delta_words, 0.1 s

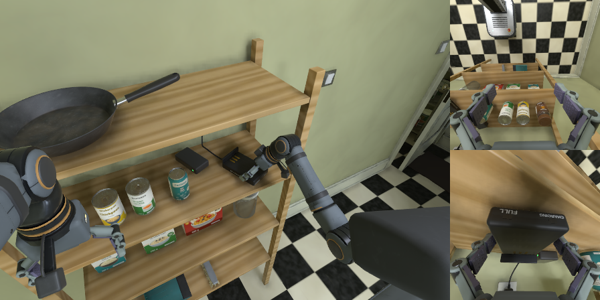R 91 691 686, -48 82 32, -55 0 -83, 106. L -246 437 195, 0 100 0, -89 0 -46, 106. Camera 709, 0 65 76, 100 1 0

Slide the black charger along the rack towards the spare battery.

R right 0 tipaway 0 L right 0 tipaway 0
